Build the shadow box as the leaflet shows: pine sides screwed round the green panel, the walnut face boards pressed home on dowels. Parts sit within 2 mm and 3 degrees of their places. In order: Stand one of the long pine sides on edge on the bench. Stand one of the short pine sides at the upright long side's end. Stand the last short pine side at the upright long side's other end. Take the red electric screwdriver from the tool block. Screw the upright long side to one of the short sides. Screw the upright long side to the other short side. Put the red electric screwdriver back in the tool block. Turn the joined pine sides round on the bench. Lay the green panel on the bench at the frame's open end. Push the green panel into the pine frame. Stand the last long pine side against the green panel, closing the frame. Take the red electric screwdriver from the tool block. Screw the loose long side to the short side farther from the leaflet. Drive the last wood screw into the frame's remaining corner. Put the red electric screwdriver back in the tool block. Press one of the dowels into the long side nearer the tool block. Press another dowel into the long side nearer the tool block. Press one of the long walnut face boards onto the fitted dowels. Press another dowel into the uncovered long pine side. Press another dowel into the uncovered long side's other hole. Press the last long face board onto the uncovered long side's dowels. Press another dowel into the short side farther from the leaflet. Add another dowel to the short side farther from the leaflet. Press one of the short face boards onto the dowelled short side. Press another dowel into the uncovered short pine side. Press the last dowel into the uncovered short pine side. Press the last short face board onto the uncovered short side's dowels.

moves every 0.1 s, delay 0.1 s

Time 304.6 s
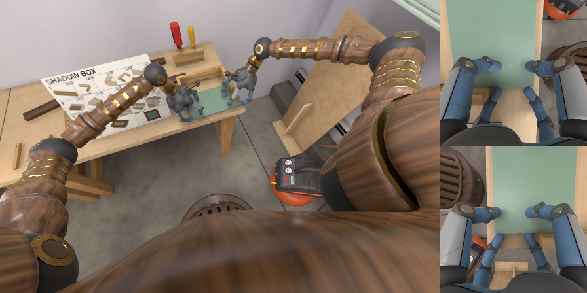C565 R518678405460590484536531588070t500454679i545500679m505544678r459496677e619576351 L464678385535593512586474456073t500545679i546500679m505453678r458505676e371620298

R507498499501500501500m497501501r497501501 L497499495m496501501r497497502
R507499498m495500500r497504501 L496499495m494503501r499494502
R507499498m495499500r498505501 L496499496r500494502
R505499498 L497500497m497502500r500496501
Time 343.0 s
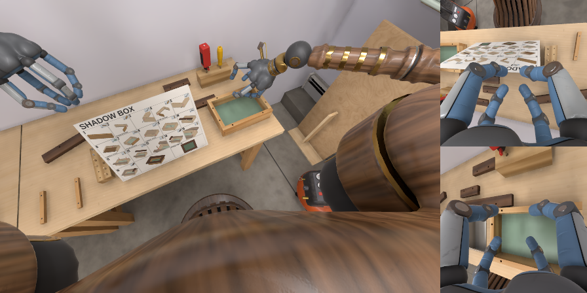C565 R524646400440574531565568465086t500448678i553500679m500553679r448500679e649567322 L384599334537591479461494408041t500530679i530500679m500470679r470500679e328551252

R492489536511504515500 L474509473506513503500e498488469
R491490540512503515500 L480507479505510503500e499496478
R493494544512504515500 L489504489502506502500
R497498545511506515500 L497501496
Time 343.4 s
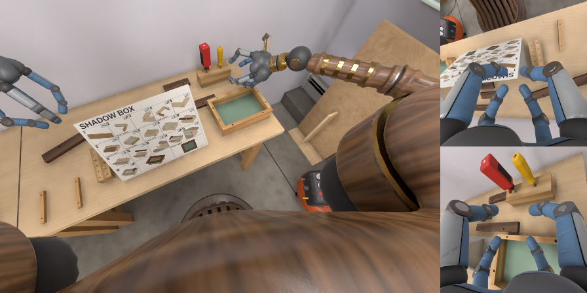C565 R520640417427552544546585475086t500448678i553500679m500553679r448500679e649582319 L373603324529594481445500417040t500530679i530500679m500470679r470500679e327548237

R503502542510508515500
R507505536509509515500
R501503522505509516500
R491498508502508518500
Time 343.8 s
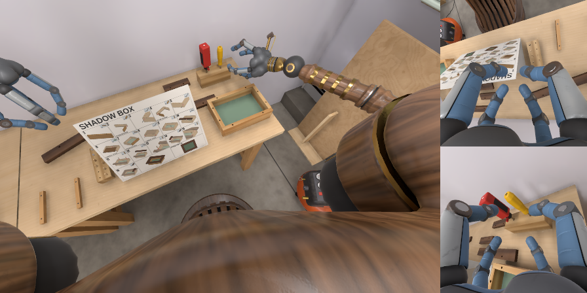C565 R520640435424526559520596483086t500448678i553500679m500553679r448500679e642607315 L373603323529594480444500417040t500530679i530500679m500470679r470500679e327548236

R482493498500507518500
R476492491498505518500
R472491487497504518500e489513503
R473493485496505518500e495496512
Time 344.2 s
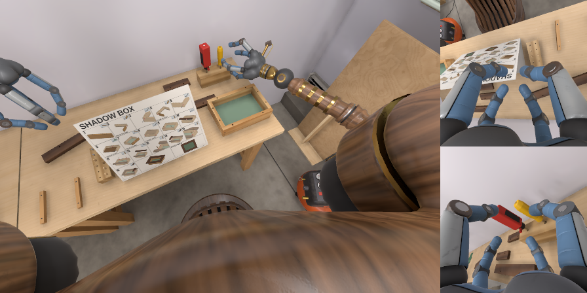C565 R511636434424507565492598480086t500448678i553500679m500553679r448500679e636619313 L373603323529594480444500417040t500530679i530500679m500470679r470500679e327548236

R476495484495506517500e495495512
R479500483493507516500e491506507 L501499499
R484504484492507515500e490512503
R488508485491508514500e489514501
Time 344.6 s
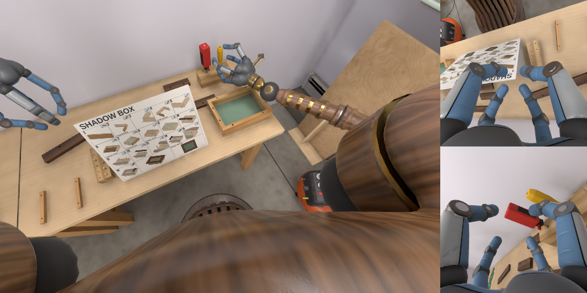C565 R502636427431496572466590473086t500448678i553500679m500553679r448500679e634619316 L373603323529594480444500417040t500530679i530500679m500470679r470500679e327548236

R490512486489509513500e489515499
R492515488488509512500
R490514494489508511500
R487514501490508510500
